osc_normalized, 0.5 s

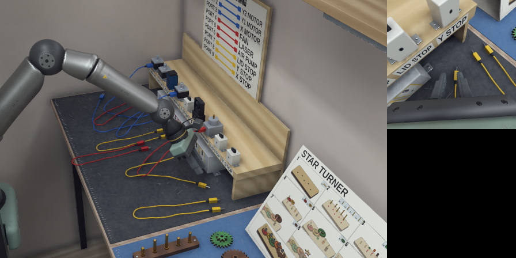R -81 -672 65, -31 -48 -82, -83 55 0, 22. Camera -1267 -195 1025, 79 -30 -54, -33 -94 4

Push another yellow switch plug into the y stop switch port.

[-0.064, 0.005, -0.094, 0.000, 0.000, -0.106, 0.61]
